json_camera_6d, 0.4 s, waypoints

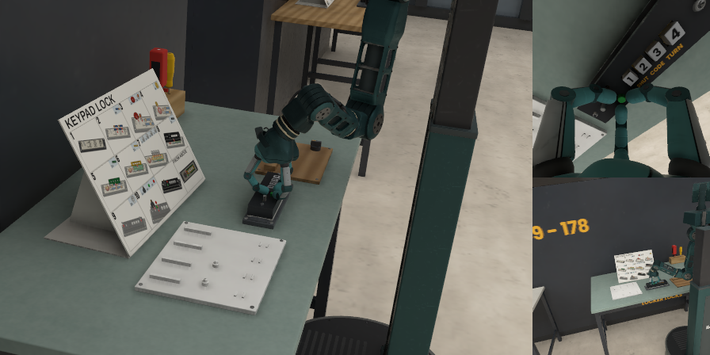R 14 41 1650, -9 91 40, 99 10 -1, 17, tips 0 -17 136, 15 8 137, -14 8 137. Base. Camera 744, 9 -91 -40
{"arm": {"position": [0.014, 0.041, 1.650], "rotation": [0.055, -0.399, 0.915, 0.994, 0.104, -0.015], "gripper": 0.017, "thumb": [0.000, -0.017, 0.136], "index": [0.015, 0.008, 0.137], "middle": [-0.014, 0.008, 0.137]}, "base": [0.000, 0.000, 0.000]}

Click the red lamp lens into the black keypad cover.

{"arm": {"position": [0.026, 0.024, 1.653], "rotation": [0.055, -0.399, 0.915, 0.994, 0.104, -0.015], "gripper": 0.021, "thumb": [0.000, -0.018, 0.137], "index": [0.016, 0.010, 0.137], "middle": [-0.016, 0.010, 0.137]}, "base": [0.000, 0.000, 0.000]}
